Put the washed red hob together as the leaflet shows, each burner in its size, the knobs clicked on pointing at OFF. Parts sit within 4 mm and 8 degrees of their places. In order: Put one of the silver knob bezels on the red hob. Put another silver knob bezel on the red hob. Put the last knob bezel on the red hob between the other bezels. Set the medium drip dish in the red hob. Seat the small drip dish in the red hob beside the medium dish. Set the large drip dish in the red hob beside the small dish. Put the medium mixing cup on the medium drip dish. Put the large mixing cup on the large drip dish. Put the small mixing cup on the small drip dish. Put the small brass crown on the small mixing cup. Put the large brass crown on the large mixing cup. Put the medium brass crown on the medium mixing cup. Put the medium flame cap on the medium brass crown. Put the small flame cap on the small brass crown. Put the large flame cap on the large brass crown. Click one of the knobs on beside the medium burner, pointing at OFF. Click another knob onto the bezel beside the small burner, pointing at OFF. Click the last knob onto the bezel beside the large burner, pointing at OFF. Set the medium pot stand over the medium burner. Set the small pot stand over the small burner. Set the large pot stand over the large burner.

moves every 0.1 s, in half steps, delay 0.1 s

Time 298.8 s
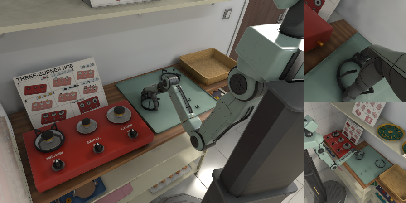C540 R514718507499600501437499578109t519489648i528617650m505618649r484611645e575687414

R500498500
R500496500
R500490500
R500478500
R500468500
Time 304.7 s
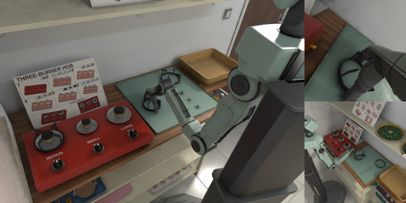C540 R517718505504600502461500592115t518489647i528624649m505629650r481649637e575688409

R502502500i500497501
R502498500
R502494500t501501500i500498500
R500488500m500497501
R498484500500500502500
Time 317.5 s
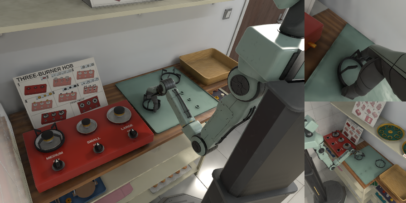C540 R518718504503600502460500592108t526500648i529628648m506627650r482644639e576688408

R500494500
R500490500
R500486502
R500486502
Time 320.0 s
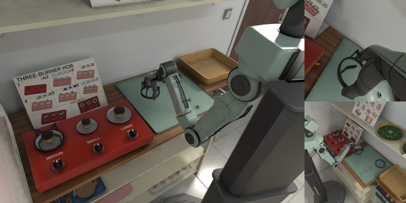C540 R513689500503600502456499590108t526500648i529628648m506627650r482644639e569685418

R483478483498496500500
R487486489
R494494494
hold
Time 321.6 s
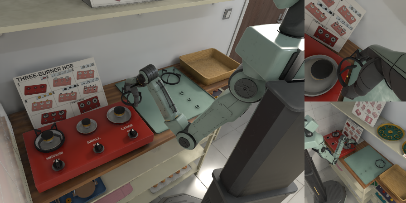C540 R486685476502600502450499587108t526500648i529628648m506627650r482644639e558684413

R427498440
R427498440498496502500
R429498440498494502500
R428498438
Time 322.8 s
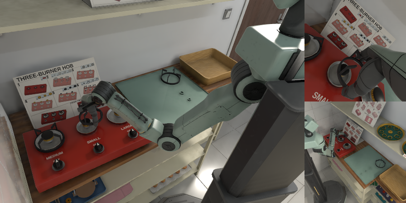C540 R440686438500600502442499581108t526500648i529628648m506627650r482644639e534675402

R481518483
R491520490
R498514496
R500506500
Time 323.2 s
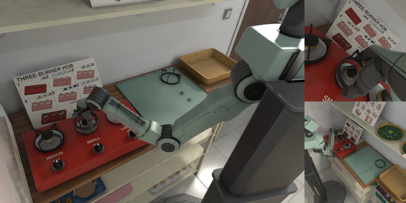C540 R436690434499600502441498581108t526500648i529628648m506627650r482644639e532674400

hold
R500498500
hold
R500502500
R500524502
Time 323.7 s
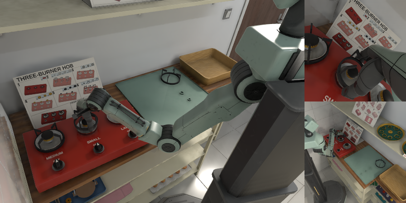C540 R435691434499600502441497581108t526500648i529628648m506627650r482644639e533674400

R500544502
R500542502
R502530500
R502518500
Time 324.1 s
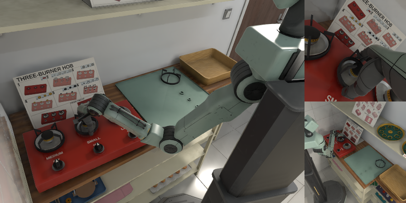C540 R435699435499600502441498581108t526500648i529628648m506627650r482644639e535676400

R500510500
R500504500
Ri497499500m499499500
Ri496497501m498498500
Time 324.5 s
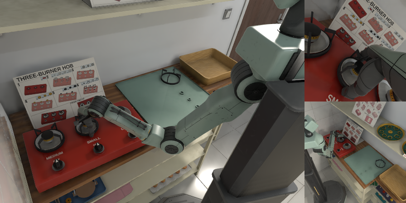C540 R435701435499600502441498581108t526500648i529628648m506627650r482644639e536676400

Ri495496501m497497500
R500504500i496494502m498494501
R500502500t499499500i498499500m499502500
Rt498498502i500503499m501508499
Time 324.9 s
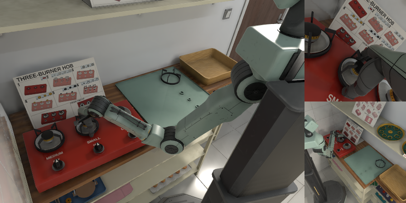C540 R435701434499600501441498581108t525501648i524629647m502627649r482644639e536676400

Rt498503502i502504498m503511497
R502504500t497503502i504505498m502510497
Rt497503502m500503500
Rt496501501i502505498m499499501
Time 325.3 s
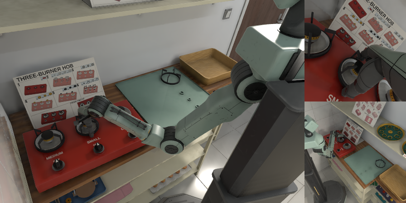C540 R435701434499600502441498581115t525500650i527630647m505639647r482644639e536676400

Rt495494499i500505498
R500506500502498500500t493479493i499504498
Rt493475492i499501500
R502502500t495477491m500499500
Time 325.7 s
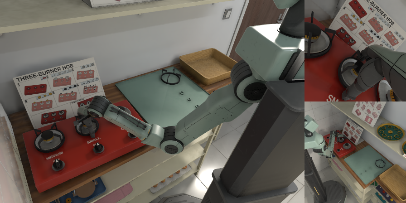C540 R435701435499600502441498581115t519488647i527634645m504637648r482644639e536676400

Rt499489496
Rt503504502m501499501
Rt504510505i501502499
Rt502511504i501495502m501491501r501486505
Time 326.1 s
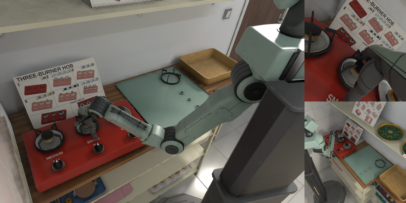C540 R435701435499600502441497581115t518476643i527632647m504636648r482644639e537677400

R500486500t500504501i500499500m501495499r502488504
R502464500t499495497i500507496m501500496r501494500
R519456511t500491494i500515491m500508494r501505495
R541458526500502500500t502489493m500510492r500510493
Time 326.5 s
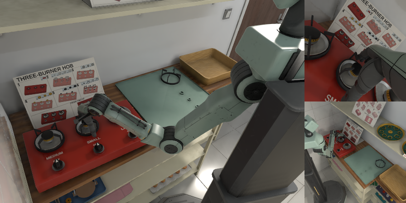C540 R436696435498600502441497581115t519480644i527630647m505632647r484633642e536676400

R564476541500504500500t500489494i500511491m500511492r500511492
R581494554500504500500t497492495m500508494
R588506563498504498500t499495497
R586506567500504498500
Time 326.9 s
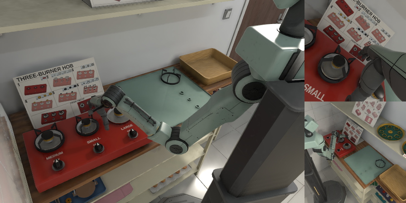C540 R451692445498600502443497582115t518468637i527644637m505644638r484645633e543680403

R582506570500504498500i500500499
R580506572500504498500
R578506574500504500500
R576506576500504500500
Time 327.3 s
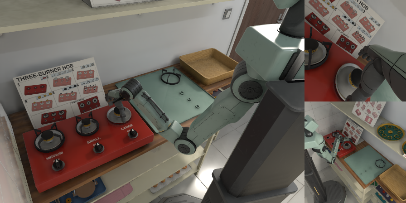C540 R469694461498600502445498584115t519467636i527644636m505645637r484645633e555684406

R574506578502504498500
R572506578502504498500
R570504580500504500500
R569504582500504500500
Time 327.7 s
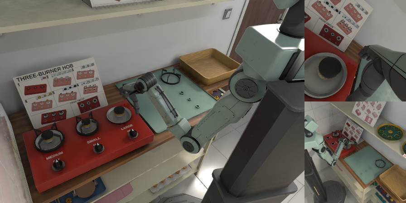C540 R486695478498600502447498585115t519467636i527645636m505645637r484645633e563685410

R569506582502506498500
R567506584
R565506585502504500500
R563504587500504500500
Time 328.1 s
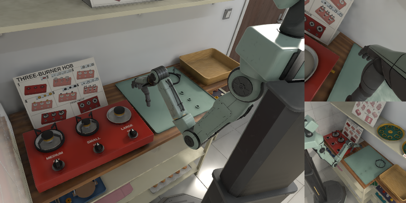C540 R501696497499600502450498587115t519467636i527645636m505645637r484645633e567685415

R561504589500504500500
R561506589502504500500
R561506587502504500500
R559504589502504500500
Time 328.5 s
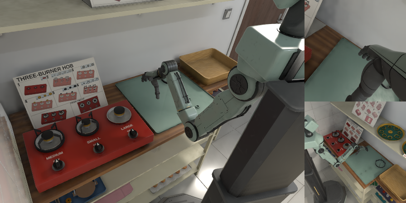C540 R515698517498600501452498588115t519467636i527645636m505645637r484645633e569683424

R557504589502504498500
R557504591502504498500
R555504591502504500500
R553504593502504500500
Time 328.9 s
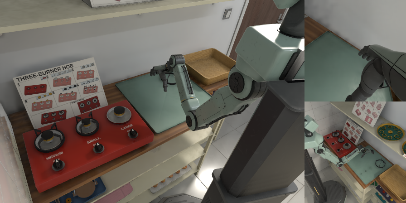C540 R528699537499600501455499589115t519467636i527645636m505645637r484645633e571679436

R551506593502504500500
R549506593502504500500
R547504594502504500500
R547504596502504500500
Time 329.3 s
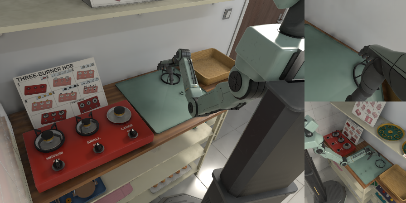C540 R540700558499600501457499590115t519467636i527645636m505645637r484645633e574671451

R543508590502504500500
R539514582502504500500
R528518567
R519518549504502500500
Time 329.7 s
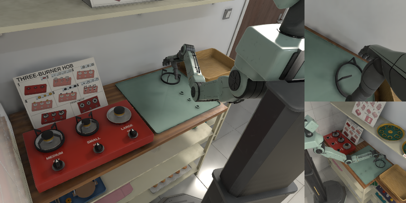C540 R549702578499600500459499591115t519467636i527645636m505645637r484645633e577658466

R510512528
R502504508
hold
hold
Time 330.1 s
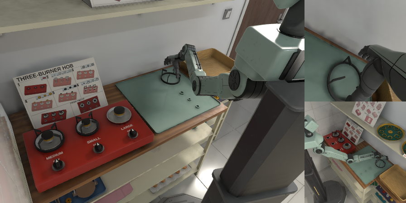C540 R552705583499600502460498592115t519467636i527645636m505645637r484645633e578652471

hold
R498502500
R498506502
R500520502
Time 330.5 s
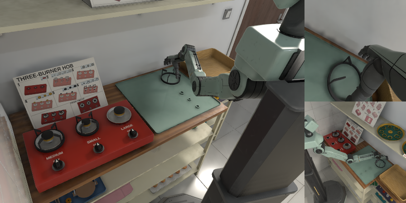C540 R551705583499600502460498592115t519467636i527645636m505645637r484645633e578653470

R500534500498498500500
R500548500
R500550502
R500542500
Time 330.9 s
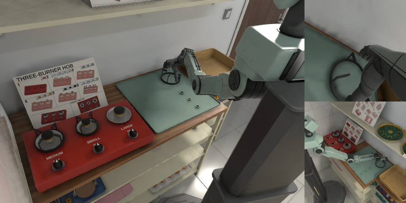C540 R551714583499600501459499591115t519467636i527645636m505645637r484645633e578652472

R500530500
R500520500
R500514500
hold
